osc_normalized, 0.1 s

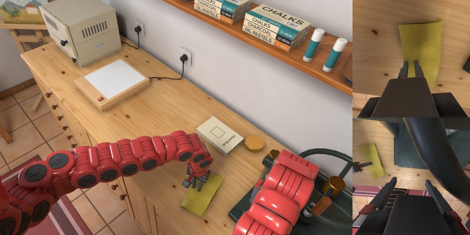R 682 -203 235, 0 0 -100, 0 -100 0, 80. L 672 56 19, 0 0 -100, 29 -96 0, 16. Camera 270 -251 1002, 45 49 -75, 73 -68 0

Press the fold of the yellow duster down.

[0.000, -0.001, 0.000, 0.000, 0.000, 0.000, -1.00, 0.000, -0.001, 0.000, 0.000, 0.000, 0.000, 0.60]
